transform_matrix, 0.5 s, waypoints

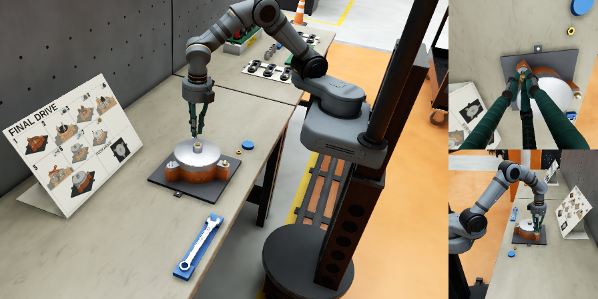R 519 207 106, 0 1 -100, -81 -59 0, 16. Base. Camera 63 1203 818, 26 -77 -58, -92 -37 8
matrix: 0.591 -0.807 -0.003 0.519 -0.807 -0.591 0.005 0.207 -0.006 -0.001 -1.000 0.106; gripper: 0.016
base: 0.000 0.000 0.000

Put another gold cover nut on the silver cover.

matrix: 0.591 -0.807 -0.003 0.520 -0.807 -0.591 0.005 0.206 -0.006 -0.001 -1.000 0.095; gripper: 0.012
